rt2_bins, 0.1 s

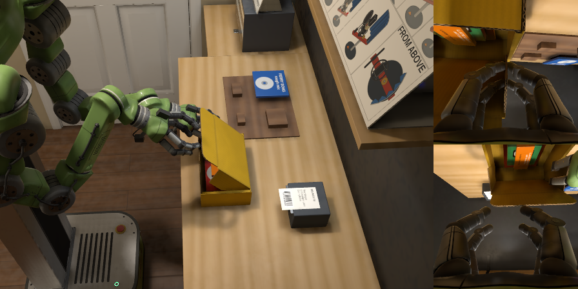R 479 -88 268, 81 -1 -59, 1 100 1, 50, tips 18 -33 147, 18 33 147, -18 33 147, -18 -33 147. L 562 82 119, 85 1 -52, -3 100 -2, 0, tips 18 7 146, 18 -7 146, -18 -7 147, -18 7 147. Base. Camera 485 -934 1249, 5 64 -77, 100 -7 1

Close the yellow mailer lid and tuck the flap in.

0 138 134 132 126 130 127 155 128 128 128 128 128 128 128 128 128 128 128 128 128 128 128 128 128 128 255 128 130 129 128 125 129 128 123 130 128 132 130 128 128 128
